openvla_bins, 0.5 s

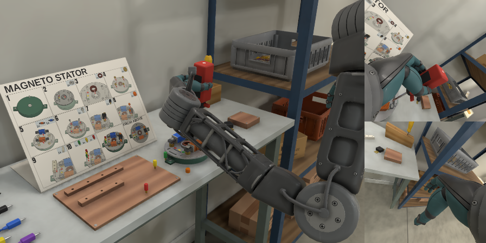R 503 -37 1114, -1 91 41, -27 -40 88, 86, tips 15 -4 125, 24 97 125, 6 98 125, -10 40 66. L 51 -108 968, 68 -20 71, 73 26 -63, 36, tips 11 -19 124, 22 -69 125, 4 -71 126, -12 -73 122. Base. Camera 529, 1 -91 -41

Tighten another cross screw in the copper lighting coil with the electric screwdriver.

128 128 128 128 128 128 229 128 128 128 128 128 128 128 128 128 128 128 128 102 144 107 118 148 128 55 129 128 127 128 128 128 128 128 128 128 128 128 128 128 128
